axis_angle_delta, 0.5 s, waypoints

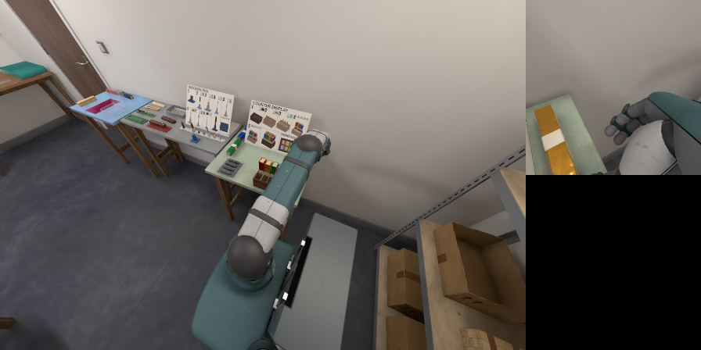R 30 -763 101, 50 -27 -83, -75 -61 -25, 47, tips 15 16 125, 24 78 125, 6 78 125. Base. Head -64 50. Camera -25 104 855, 28 -58 -77, -90 -44 0

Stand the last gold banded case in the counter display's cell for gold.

position: -0.1 0.0 0.0; rotation: 0.04 -0.91 0.42 0.2; thumb: 0.0 0.0 0.0
base: 10.1 -0.2 -2.8
